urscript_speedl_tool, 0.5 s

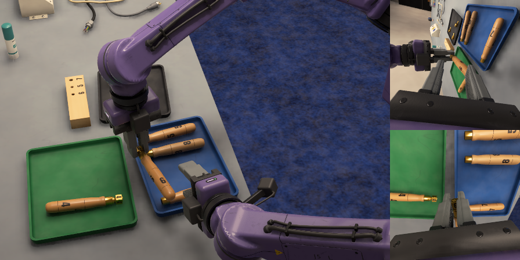R -121 876 922, 4 100 2, 88 -4 47, 13. L -17 827 784, -38 34 86, 14 94 -31, 42. Camera 976, -1 67 74, 100 1 0

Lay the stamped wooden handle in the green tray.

speedl(in_tool([0.000, -0.019, 0.011, 0.03, -0.03, 0.73]), a=5) # right
rq_move(255) # right
speedl(in_tool([0.000, 0.000, 0.000, 0.00, 0.00, 0.00]), a=5) # left
rq_move(142) # left
